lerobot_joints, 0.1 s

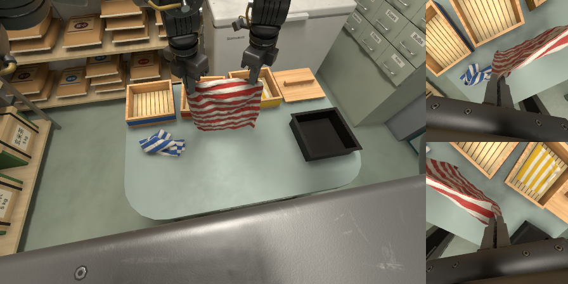R joints 110 26 -115 97 -72 16 114, 548 -218 251, 0 0 -100, 72 -70 0, 3. L joints 108 -8 -114 75 -69 24 127, 547 -23 251, 0 0 -100, -72 -69 0, 3. Torso joints 804. Camera 116 -12 682, 48 -9 -87, -18 -98 0
{"right_j1.pos": 109.9, "right_j2.pos": 25.8, "right_j3.pos": -115.3, "right_j4.pos": 97.3, "right_j5.pos": -71.7, "right_j6.pos": 15.7, "right_j7.pos": 114.3, "right_grip.pos": 2, "left_j1.pos": 108.4, "left_j2.pos": -7.6, "left_j3.pos": -114.1, "left_j4.pos": 75.1, "left_j5.pos": -68.6, "left_j6.pos": 24.1, "left_j7.pos": 127.4, "left_grip.pos": 3, "t1.pos": 803.7}

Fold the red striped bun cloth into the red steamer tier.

{"right_j1.pos": 108.8, "right_j2.pos": 25.0, "right_j3.pos": -115.8, "right_j4.pos": 94.9, "right_j5.pos": -71.2, "right_j6.pos": 15.4, "right_j7.pos": 112.9, "right_grip.pos": 0, "left_j1.pos": 107.5, "left_j2.pos": -8.4, "left_j3.pos": -115.3, "left_j4.pos": 72.2, "left_j5.pos": -68.2, "left_j6.pos": 24.5, "left_j7.pos": 125.6, "left_grip.pos": 4, "t1.pos": 803.7}
